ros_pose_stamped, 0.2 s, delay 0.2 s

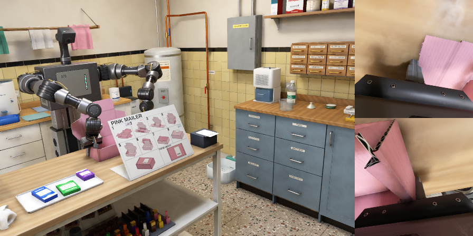R 482 -119 22, -44 0 -90, -1 -100 0, 9. L 518 283 12, 3 1 -100, -1 -100 -1, 0. Base. Camera 1968 -768 643, -72 64 -28, 68 73 -5
right_pose: {position: {x: 0.4823, y: -0.1191, z: 0.0222}, orientation: {x: -0.974, y: 0.004, z: 0.227, w: 0.001}}
right_gripper: {position: 0.0092}
left_pose: {position: {x: 0.5182, y: 0.2826, z: 0.0124}, orientation: {x: -1.000, y: 0.003, z: -0.016, w: 0.007}}
left_gripper: {position: 0.0000}
base: {forward: 0.0000, left: 0.0000, turn_left: 0.000}

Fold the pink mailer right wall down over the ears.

right_pose: {position: {x: 0.4799, y: -0.1194, z: 0.0157}, orientation: {x: -0.969, y: 0.002, z: 0.248, w: 0.000}}
right_gripper: {position: 0.0083}
left_pose: {position: {x: 0.5203, y: 0.2747, z: 0.0320}, orientation: {x: -0.999, y: 0.002, z: -0.016, w: -0.034}}
